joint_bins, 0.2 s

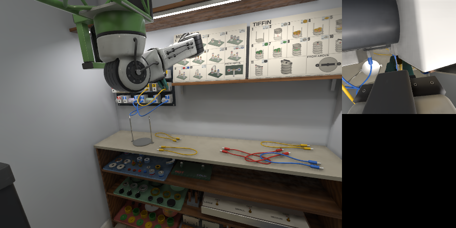R joints 28 106 -93 109 81 -95 77, 898 110 377, 36 -28 -89, -1 -96 29, 21. Torso joints 463. Base. Camera -94 -295 476, 90 34 -26, 34 -94 -7

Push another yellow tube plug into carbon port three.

130 131 134 135 133 124 130 88 128 128 128 128
